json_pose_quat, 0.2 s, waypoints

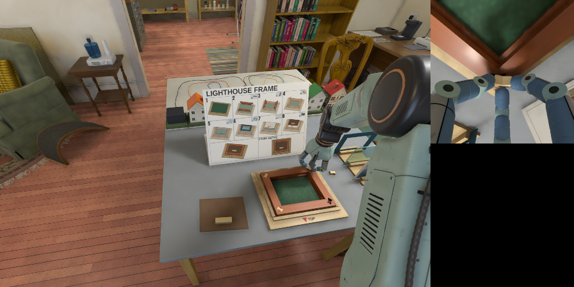R 445 -262 54, 5 -9 -99, 97 24 3, 11, tips 0 -18 146, 14 11 146, -5 3 141. Base. Camera 53 196 659, 69 -11 -72, -17 -99 0
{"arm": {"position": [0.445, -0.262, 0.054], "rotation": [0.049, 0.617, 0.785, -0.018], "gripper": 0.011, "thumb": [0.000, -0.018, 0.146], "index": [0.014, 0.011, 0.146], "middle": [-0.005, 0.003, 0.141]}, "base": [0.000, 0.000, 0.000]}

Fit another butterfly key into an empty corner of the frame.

{"arm": {"position": [0.445, -0.247, 0.056], "rotation": [0.117, 0.630, 0.767, -0.036], "gripper": 0.000, "thumb": [0.000, -0.010, 0.143], "index": [0.007, 0.000, 0.141], "middle": [-0.005, 0.002, 0.141]}}
